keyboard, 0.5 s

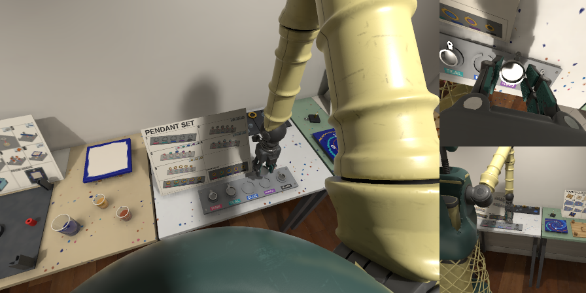R 183 730 472, 2 100 -1, 96 -1 29, 47. Base. Head -16 51. Camera 1637, 0 78 63, 100 0 0

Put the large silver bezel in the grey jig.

> a51 f28 s42 x6
